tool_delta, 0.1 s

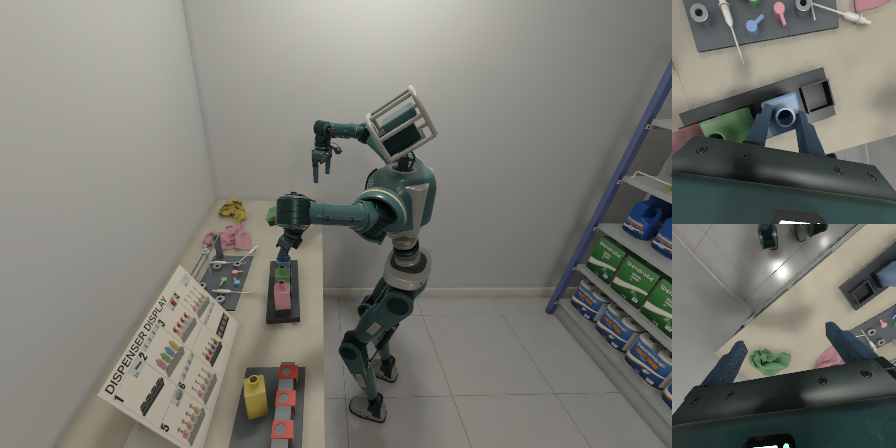R -44 525 1340, 0 100 0, -39 0 -92, 110. L -181 733 1013, -35 93 15, 39 0 92, 33. Base. Camera 883, 2 50 87, 100 -4 0

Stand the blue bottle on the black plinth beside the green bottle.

R500500500 L500500500500500500504
